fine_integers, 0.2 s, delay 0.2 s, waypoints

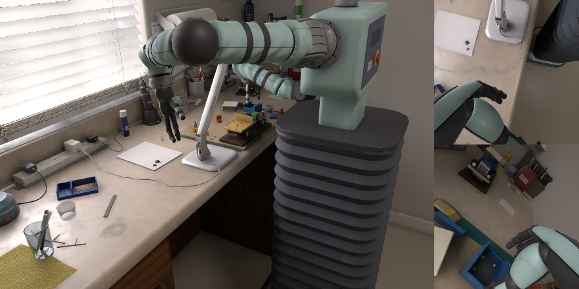R 442 -328 67, 0 0 -100, -19 -98 0, 46, tips 12 -1 105, 13 79 106, 5 37 63. L 300 398 231, -71 41 -57, -49 29 82, 81, tips 13 10 103, 18 -89 104, 3 -90 105. Base. Camera -273 1112 612, 49 -76 -43, -85 -52 -4
44180,-32820,6739,-31265,3068,11,4643,1249,-89,10461,1252,7940,10568,501,3688,6258,29976,39838,23124,12139,-21096,-11015,8060,1270,1032,10331,1784,-8904,10426,345,-8954,10524,0,0,0

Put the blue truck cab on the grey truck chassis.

44170,-32809,5899,-31281,3022,9,4626,1247,-80,10463,1255,7958,10565,469,3697,6219,29969,39857,23068,12238,-21065,-10957,8060,1269,1032,10331,1784,-8904,10426,345,-8954,10524,33,-47,4
